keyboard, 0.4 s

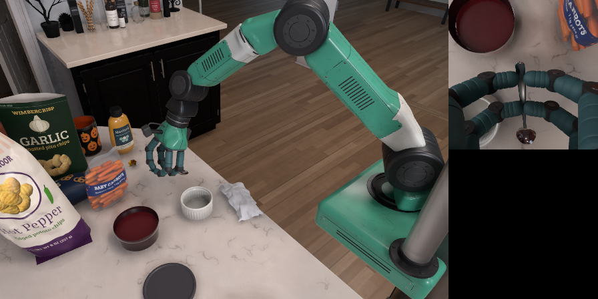R -179 597 676, -36 90 -25, -61 -3 79, 3, tips 18 -11 130, 18 8 130, -18 7 130, -18 -7 131. Camera 710, 0 61 79, 100 0 0

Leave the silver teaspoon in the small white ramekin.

> d24 r2 s55 k1 e12 l2 x3
